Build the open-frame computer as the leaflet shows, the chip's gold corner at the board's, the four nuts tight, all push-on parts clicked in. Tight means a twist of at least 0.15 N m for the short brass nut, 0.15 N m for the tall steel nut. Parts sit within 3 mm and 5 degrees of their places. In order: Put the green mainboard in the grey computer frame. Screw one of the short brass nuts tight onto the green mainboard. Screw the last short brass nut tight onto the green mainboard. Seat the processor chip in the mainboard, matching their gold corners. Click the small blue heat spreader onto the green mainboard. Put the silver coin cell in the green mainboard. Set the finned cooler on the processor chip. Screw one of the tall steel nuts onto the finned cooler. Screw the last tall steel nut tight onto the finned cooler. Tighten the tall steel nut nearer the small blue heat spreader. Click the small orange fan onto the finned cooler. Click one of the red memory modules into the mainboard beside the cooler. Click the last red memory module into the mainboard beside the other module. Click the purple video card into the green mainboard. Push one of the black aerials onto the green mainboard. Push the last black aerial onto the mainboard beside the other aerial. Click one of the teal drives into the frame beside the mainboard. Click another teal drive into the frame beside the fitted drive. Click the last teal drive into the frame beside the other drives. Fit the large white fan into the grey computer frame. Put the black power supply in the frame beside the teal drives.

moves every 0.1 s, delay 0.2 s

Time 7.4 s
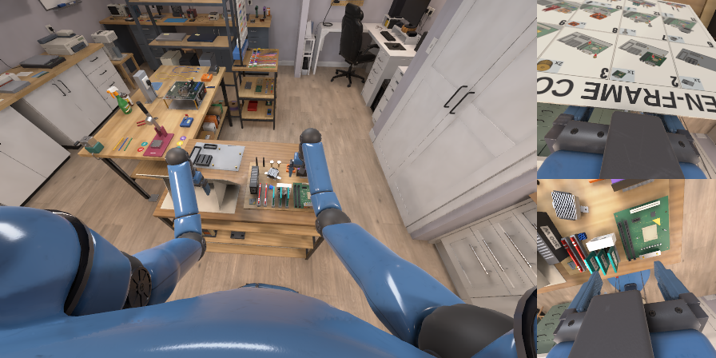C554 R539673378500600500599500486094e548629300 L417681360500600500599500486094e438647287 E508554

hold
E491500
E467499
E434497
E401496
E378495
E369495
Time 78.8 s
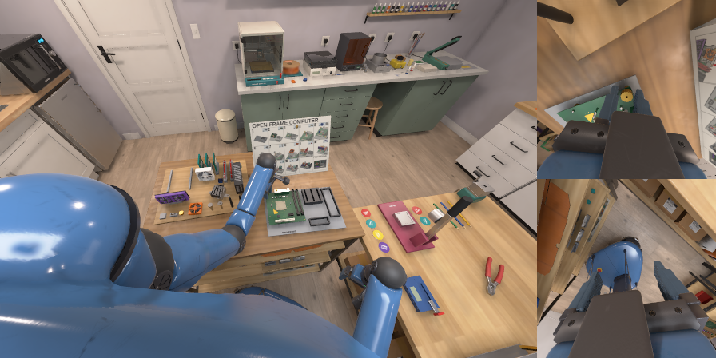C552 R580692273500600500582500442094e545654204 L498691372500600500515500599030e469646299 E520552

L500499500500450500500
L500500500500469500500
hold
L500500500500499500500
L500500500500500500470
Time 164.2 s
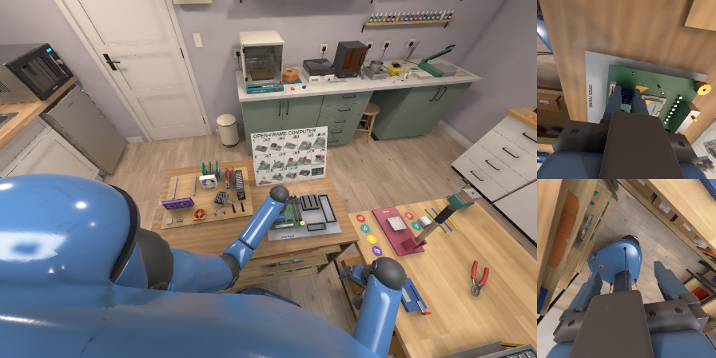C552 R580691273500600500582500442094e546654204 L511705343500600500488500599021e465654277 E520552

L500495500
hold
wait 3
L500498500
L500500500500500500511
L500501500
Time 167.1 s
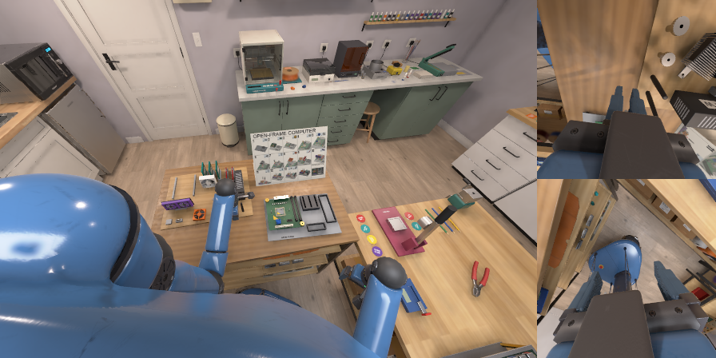C552 R580691273500600500582500442094e545654204 L456695344501600500485500599016e454656266 E520552

L447500502
L447501502
L446501502500499501500
L446502502
L446503502
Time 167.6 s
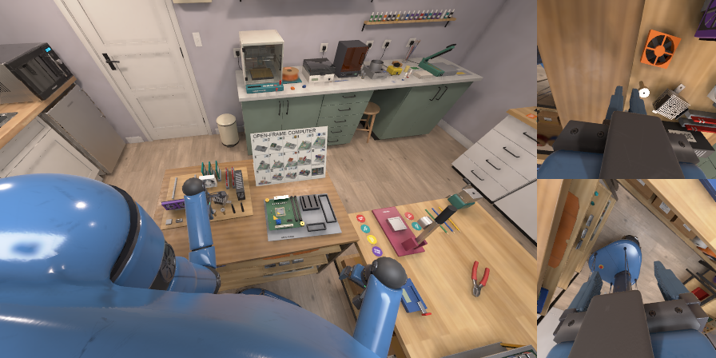C552 R580691273500600500582500442094e545654204 L426695344501600500484500599016e450656271 E520552

L446504502500499501500
L447505503
L450505502
L457506502
L471507502500499501500
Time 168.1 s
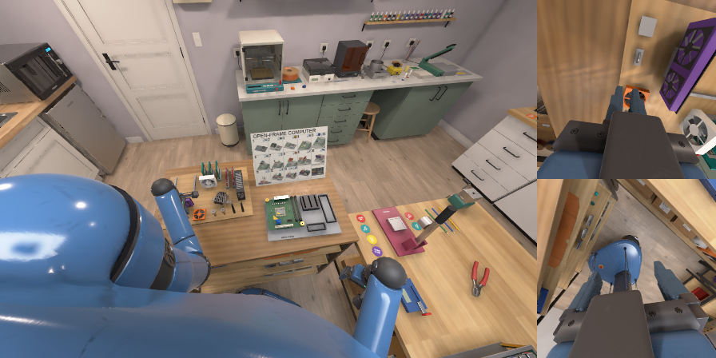C552 R580691273500600500582500442094e546654204 L397698345501600500483500598016e441653280 E520552

L484507501
L494505500
hold
hold
hold
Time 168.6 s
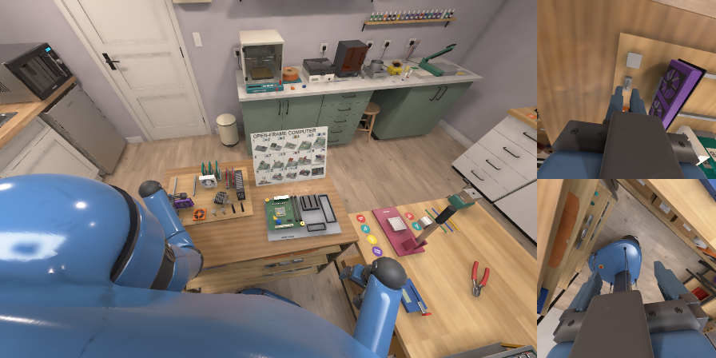C552 R580691273500600500582500442094e546654204 L388701346500600500482500598016e437652283 E520552

L499508501
L498516502
L499517501
L500515500
L500509500
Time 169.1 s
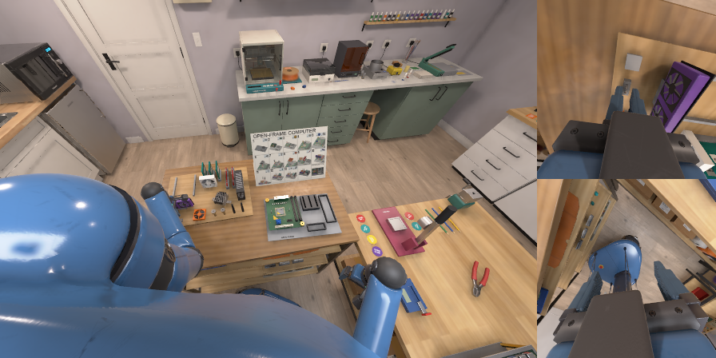C552 R580691273500600500582500442094e546654204 L388707346500600500482500598016e437652283 E520552

L500502500
hold
L500500500500501500484
hold
hold
hold
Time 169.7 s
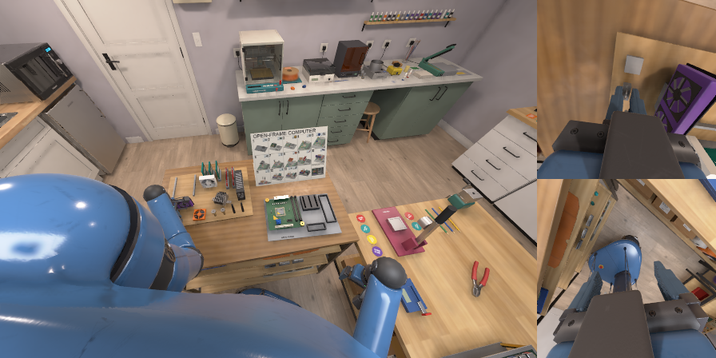C552 R580691273500600500582500442094e546654204 L388709346500600500483500598013e437652283 E520552

hold
hold
hold
L500494500
L501486500
L504478500
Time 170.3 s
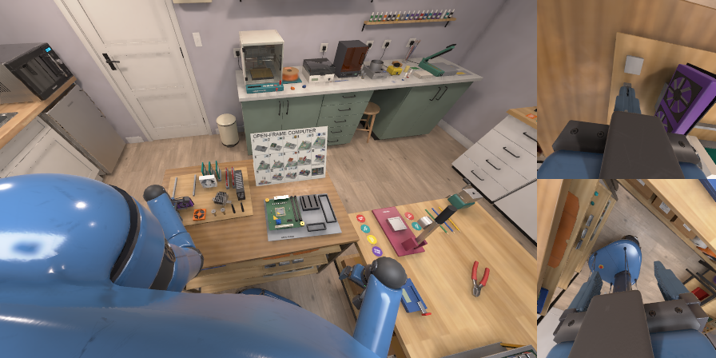C552 R580691273500600500582500442094e546654204 L388708346500600500483500598002e437652283 E520552

L510473500
L523478499
L537488499
L547494499
L551496499
